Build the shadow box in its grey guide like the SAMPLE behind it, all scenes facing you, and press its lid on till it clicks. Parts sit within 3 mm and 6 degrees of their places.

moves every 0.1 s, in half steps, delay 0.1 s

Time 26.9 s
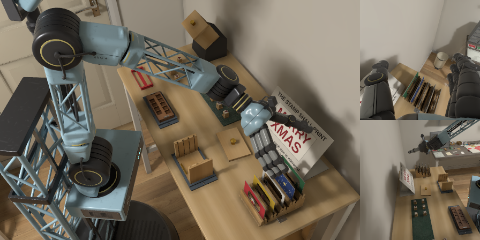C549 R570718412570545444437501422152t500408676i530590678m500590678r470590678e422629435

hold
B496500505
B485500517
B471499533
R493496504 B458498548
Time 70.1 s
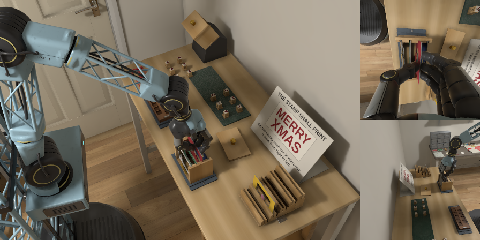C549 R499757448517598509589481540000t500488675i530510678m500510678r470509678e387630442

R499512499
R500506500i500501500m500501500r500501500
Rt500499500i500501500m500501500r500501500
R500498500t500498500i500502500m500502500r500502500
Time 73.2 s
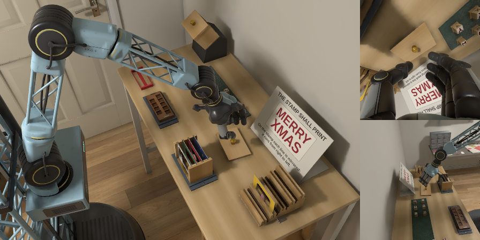C549 R535764471539592508532478592034t500471676i530528678m500528678r470527678e411639456

R500504500
hold
hold
R501506499497500514500
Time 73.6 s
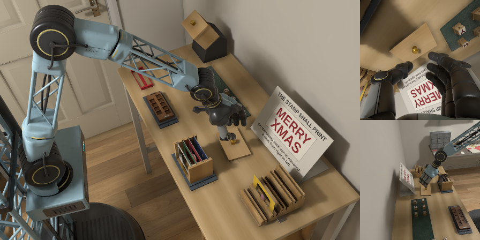C549 R535765471540591508531478593034t500471676i530528678m500528678r470527678e411639456

R503514500494500531500
R507524499493500538500
R507528499491500540500
R504532499491500540500
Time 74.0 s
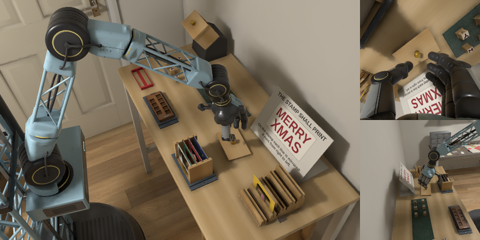C549 R536768471524597505534487593034t500470676i530528678m500528678r470527678e419643460

R504538501491500537500
R503540500494500523500
R500540497
R499532499
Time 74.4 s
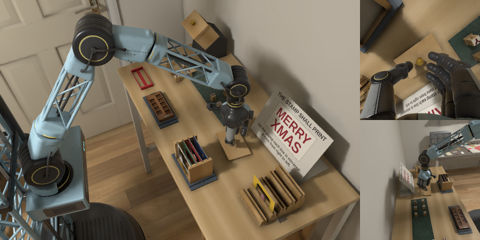C549 R536776471500600500535500594034t500470676i530528678m500528678r470527678e433652465

R500526500
R500516500e506506509
R500510500
hold
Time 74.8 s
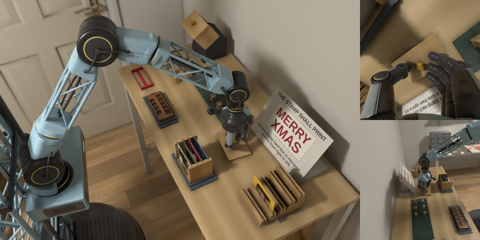C549 R536781471500600500535500594034t500470676i530528678m500528678r470528678e436654466

hold
Rt500501500i500499500m500499500r500498500
Rt500504500i500495500m500495500r500495500
Rt500508500i500492500m500492500r500491500
Rt500511500i500490500m500490500r500495500
Rt500505500i500495500m500496500r500495500
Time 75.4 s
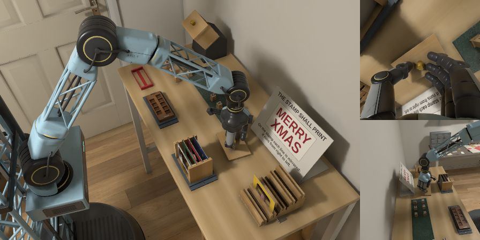C549 R536781471500600500535500594028t500472676i530524678m500524678r470523678e436654466

Rt500505500i500496500m500501500r500496500
Rt500501500i500501500m500499500r500499500
Rt500505498i500498499m500497499r500499499
Rt500509497i500496499m500494499r500497499
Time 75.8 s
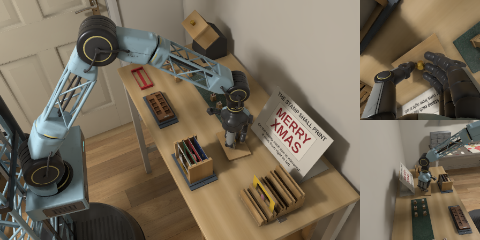C549 R536781471500600499535500594022t500476676i530518678m500521678r470518678e436654466

Rt500512496i500495498m500493498r500496498
hold
Ri500497499m500493498r500497499
Rm500492498
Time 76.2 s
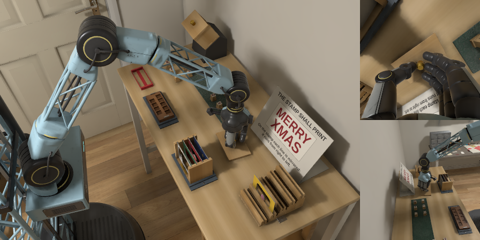C549 R536781471500600500535500594017t500480675i530515677m500520678r470516677e436654466

hold
Ri500499500
hold
R499496501
R499488501
R500474500t500507498
R500458497t500503499i500502501m500493498r500502501
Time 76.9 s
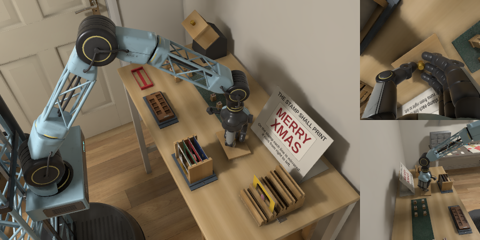C549 R536780471500600500535500594016t500481675i530512676m500520678r470514676e435654466

R496440496t500502499
R490426493i500502501r500502501
R479414487500498500500m500494499
R468408479500496503500t500504499
